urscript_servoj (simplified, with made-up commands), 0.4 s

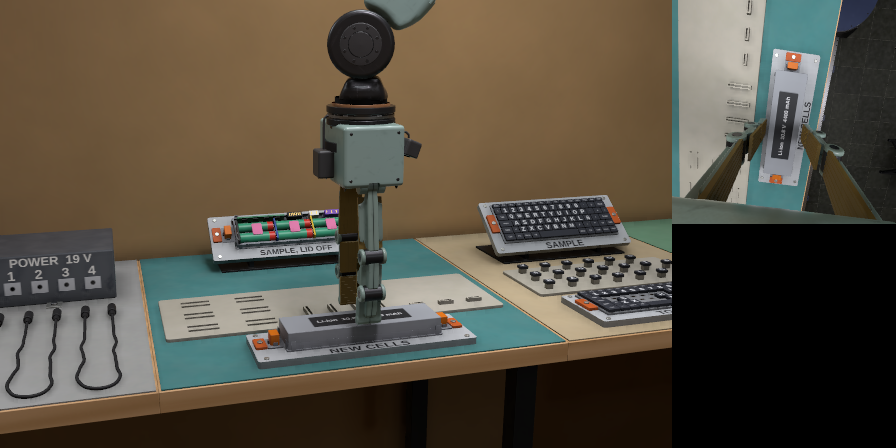R joints 19 37 103 0 40 161, 755 -242 66, 0 0 -100, -1 100 0, 69. Torso joints 15. Base. Camera 1064 738 421, -26 -93 -24, -96 27 0
servoj([0.3230, 0.6439, 1.7980, 0.0048, 0.6967, 2.8084])
rq_move(154)
set_torso([0.015])
set_base([0.000, 0.000, 0.0000])

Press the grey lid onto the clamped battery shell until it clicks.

servoj([0.3231, 0.5695, 1.7479, 0.0043, 0.8234, 2.8091])
set_base([0.000, 0.000, -0.0002])
